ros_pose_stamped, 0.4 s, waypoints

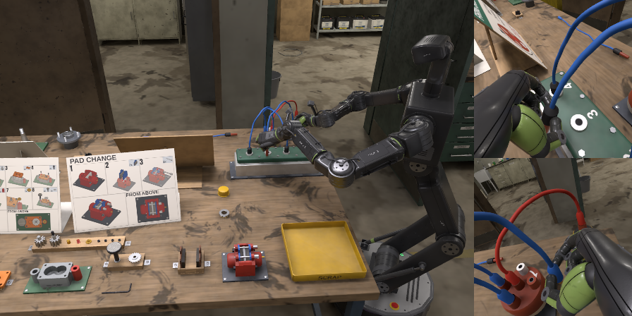R 607 -65 155, 79 18 -59, 24 -97 1, 4, tips 18 33 106, 18 60 108, 6 45 63, -10 43 56, -22 42 51. L 636 192 168, 14 -47 -87, -96 -26 -1, 7, tips 19 -31 107, 18 -61 107, 6 -45 62, -10 -43 56, -22 -42 51. Base. Camera 124 1629 1106, 35 -76 -55, -91 -42 0
right_pose: {position: {x: 0.6066, y: -0.0650, z: 0.1553}, orientation: {x: -0.884, y: -0.109, z: -0.452, w: 0.049}}
right_gripper: {position: 0.0044}
right_thumb: {thumb_x: 0.0178, thumb_y: 0.0328, thumb_z: 0.1061}
right_index: {index_x: 0.0181, index_y: 0.0597, index_z: 0.1076}
right_middle: {middle_x: 0.0062, middle_y: 0.0447, middle_z: 0.0625}
right_ring: {ring_x: -0.0105, ring_y: 0.0427, ring_z: 0.0558}
right_little: {little_x: -0.0221, little_y: 0.0421, little_z: 0.0508}
left_pose: {position: {x: 0.6361, y: 0.1925, z: 0.1680}, orientation: {x: 0.768, y: -0.588, z: 0.206, w: 0.149}}
left_gripper: {position: 0.0071}
left_thumb: {thumb_x: 0.0188, thumb_y: -0.0312, thumb_z: 0.1065}
left_index: {index_x: 0.0179, index_y: -0.0614, index_z: 0.1074}
left_middle: {middle_x: 0.0063, middle_y: -0.0452, middle_z: 0.0624}
left_ring: {ring_x: -0.0105, ring_y: -0.0434, ring_z: 0.0556}
left_little: {little_x: -0.0223, little_y: -0.0423, little_z: 0.0508}
base: {forward: 0.0000, left: 0.0000, turn_left: 0.000}

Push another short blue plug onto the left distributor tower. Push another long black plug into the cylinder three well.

right_pose: {position: {x: 0.6183, y: -0.0618, z: 0.1533}, orientation: {x: -0.884, y: -0.109, z: -0.452, w: 0.049}}
right_gripper: {position: 0.0000}
right_thumb: {thumb_x: 0.0181, thumb_y: 0.0386, thumb_z: 0.1036}
right_index: {index_x: 0.0191, index_y: 0.0527, index_z: 0.1037}
right_middle: {middle_x: 0.0063, middle_y: 0.0447, middle_z: 0.0625}
right_ring: {ring_x: -0.0102, ring_y: 0.0424, ring_z: 0.0560}
right_little: {little_x: -0.0216, little_y: 0.0417, little_z: 0.0509}
left_pose: {position: {x: 0.6384, y: 0.1826, z: 0.1680}, orientation: {x: 0.762, y: -0.584, z: 0.227, w: 0.162}}
left_gripper: {position: 0.0000}
left_thumb: {thumb_x: 0.0180, thumb_y: -0.0362, thumb_z: 0.1044}
left_index: {index_x: 0.0190, index_y: -0.0540, index_z: 0.1033}
left_middle: {middle_x: 0.0063, middle_y: -0.0444, middle_z: 0.0629}
left_ring: {ring_x: -0.0106, ring_y: -0.0430, ring_z: 0.0556}
left_little: {little_x: -0.0219, little_y: -0.0423, little_z: 0.0509}
